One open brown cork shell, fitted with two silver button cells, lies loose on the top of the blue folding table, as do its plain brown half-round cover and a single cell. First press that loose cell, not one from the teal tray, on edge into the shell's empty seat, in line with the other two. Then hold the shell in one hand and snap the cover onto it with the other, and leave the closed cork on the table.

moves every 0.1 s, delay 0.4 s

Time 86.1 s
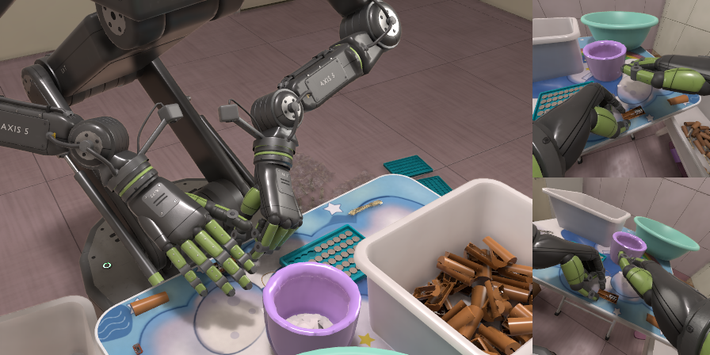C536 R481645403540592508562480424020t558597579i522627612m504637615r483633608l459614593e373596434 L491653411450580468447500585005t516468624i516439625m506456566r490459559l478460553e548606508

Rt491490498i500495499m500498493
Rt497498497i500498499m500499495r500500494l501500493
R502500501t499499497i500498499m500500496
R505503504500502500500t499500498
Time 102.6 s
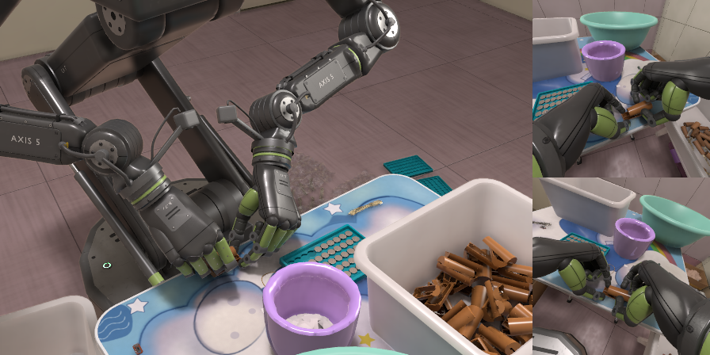C536 R483649404532592521561498421007t518530606i518561608m506543570r490541562l479540556e378596426 L491653411449580468447500585006t516468624i516439625m507456569r490459561l479460555e547606507

R503501502
R506502504
R505504504
R503505503500499501500
R502505501
R501504499500500500500
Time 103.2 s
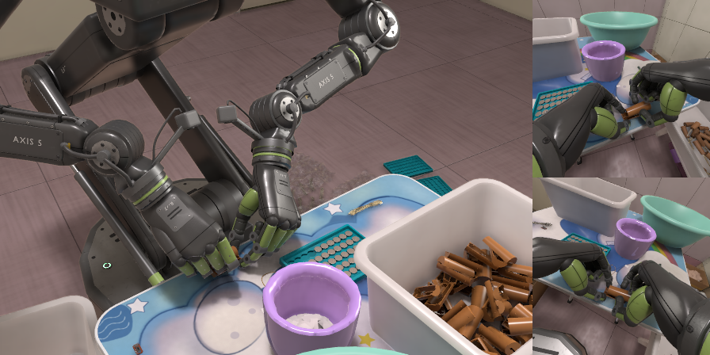C536 R483649404532592521561497421007t518530606i518561608m506543570r490541562l479540556e379597426 L491653411450580468447500585006t516468624i516439625m507456569r490459561l479460555e547606507

hold
hold
hold
R500500500
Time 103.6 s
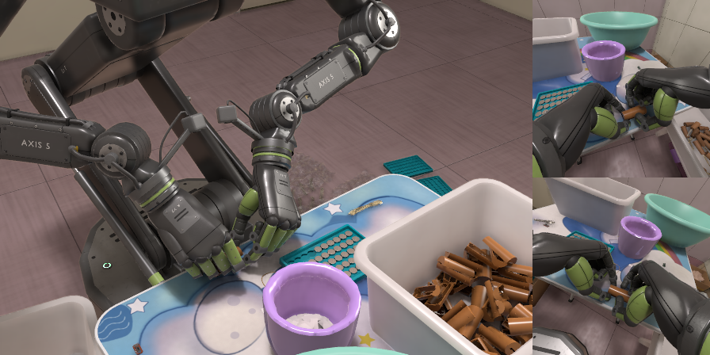C536 R485652405531593522561498421006t518531606i518561608m506543570r490541562l479540556e380599427 L491653411450580468447500585006t516468624i516439625m507456569r490459561l479460555e547606507

hold
hold
R500500500t499500500
Ri500499500
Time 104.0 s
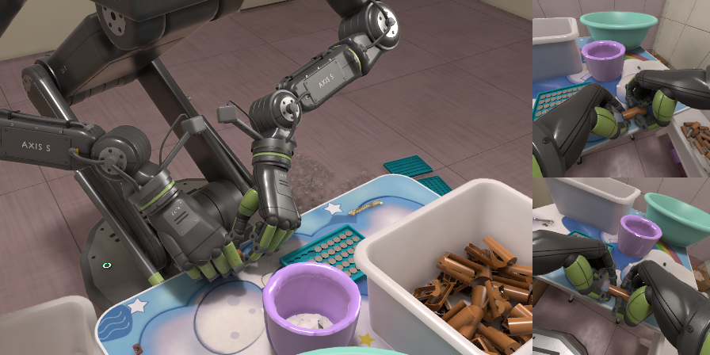C536 R485652405531593521561498421006t518531606i518561608m506543570r490541562l479540556e380599427 L491653411450580468447500585006t516468624i516439625m507456569r490459561l479460555e547606507

Rt500499500i500501500
Rt500497500i500503500
Rt500498500
Ri500503500m500500502r500500502l500500502
